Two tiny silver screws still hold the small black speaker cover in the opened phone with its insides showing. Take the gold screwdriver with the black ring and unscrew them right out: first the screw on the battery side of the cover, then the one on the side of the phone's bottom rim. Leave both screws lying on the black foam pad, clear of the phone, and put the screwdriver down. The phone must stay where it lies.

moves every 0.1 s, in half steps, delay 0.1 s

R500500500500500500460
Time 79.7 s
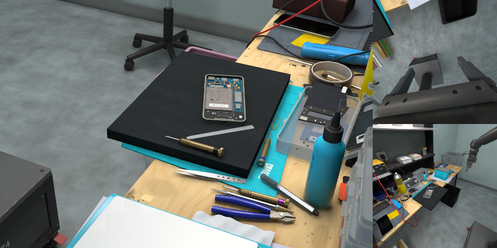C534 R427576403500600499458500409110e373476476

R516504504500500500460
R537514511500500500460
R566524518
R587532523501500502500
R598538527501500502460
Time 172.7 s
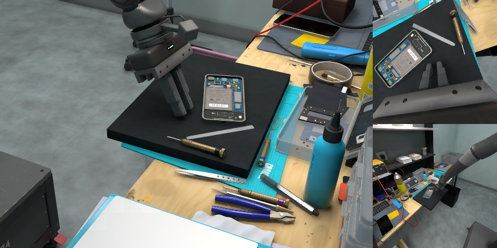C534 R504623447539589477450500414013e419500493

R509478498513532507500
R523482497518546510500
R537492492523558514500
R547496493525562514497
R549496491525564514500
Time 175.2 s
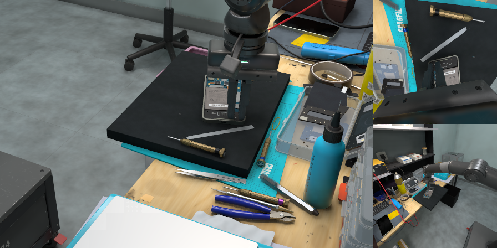C534 R526623444500600500400500505007e440540490

hold
R500500500
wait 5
R500498500500500500497
R500498502
hold
R500500502
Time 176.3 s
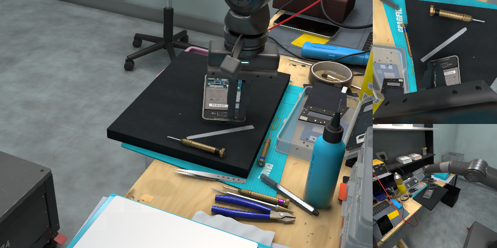C534 R526623444500600500400500505007e440539490

hold
R500500502500500500504
hold
R500500500
hold
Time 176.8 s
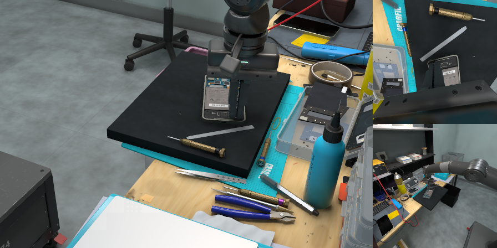C534 R526623445500600500400500505002e440539490

hold
R500502500
hold
R500500500
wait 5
R500500500500500500497
hold
hold
R500500500500500500508
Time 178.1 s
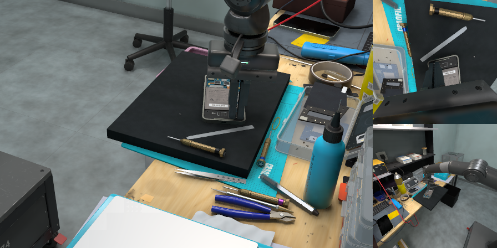C534 R526623445500600500400500505002e440540490

hold
hold
R498500500500500500508
hold
R500500500
hold
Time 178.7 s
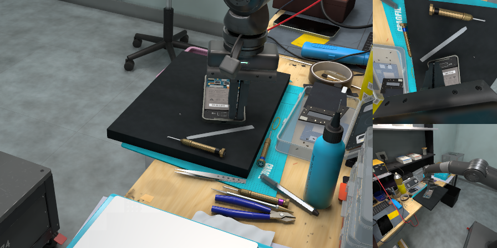C534 R526623445500600500400500505002e440539490

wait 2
R500496500
R498490500
R490484500506500499500
R478480497515500499500
R457486492525500498500
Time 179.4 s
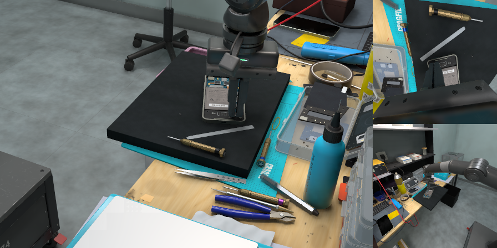C534 R525621445500600501400500505002e440538490

R438494492537500499500
R429496487544500498500
R429496487544500498500
R438498492538500497500
R454504493530500497500
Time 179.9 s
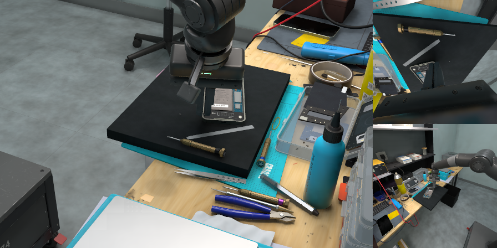C534 R508620441502593536400500505002e430529474

R472510495516500500500
R488518497
R498516501
R498512500500500500500
R500506500
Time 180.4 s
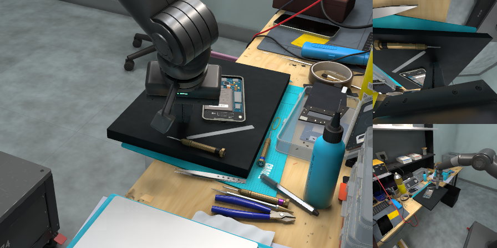C534 R503623441502589545400500505002e429530470

hold
hold
hold
R500500500500500500511
hold
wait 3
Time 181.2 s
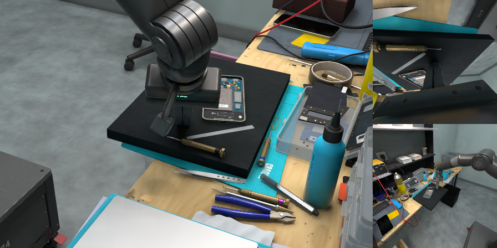C534 R503623441502589545400500505006e429531470

hold
hold
hold
hold
hold
R500480500
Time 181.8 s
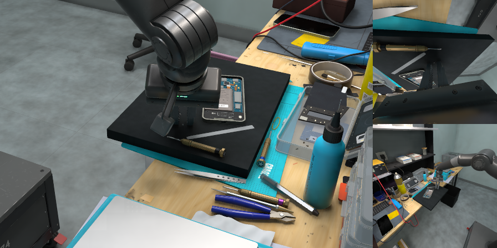C534 R503623441502589545400500505013e429531470

R498460500
R491438502
R484428508
R478426513
R474434514
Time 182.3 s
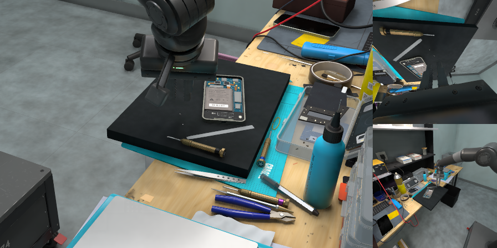C534 R501610442503589545400500506013e426523472

R477446511
R484460508
R491480504
hold
hold
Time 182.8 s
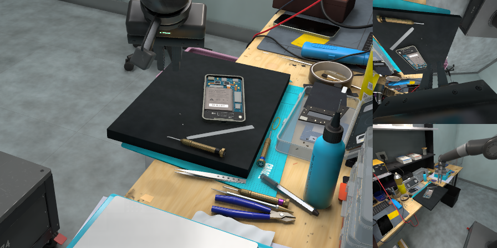C534 R496600444503589545400500506013e421512475

hold
hold
hold
hold
hold
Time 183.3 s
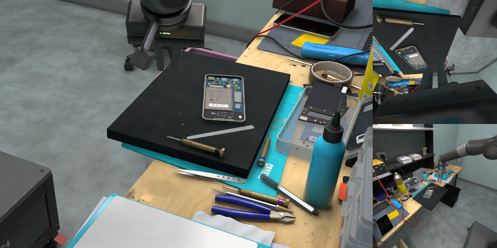C534 R496600444502589545400500506013e421512475

hold
hold
hold
hold
hold
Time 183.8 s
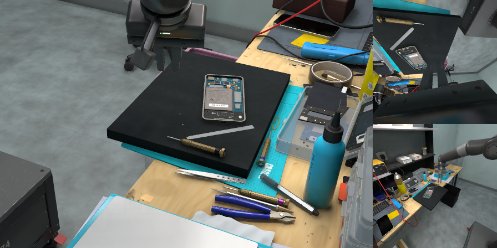C534 R496600444502589545400500506013e421512475

done
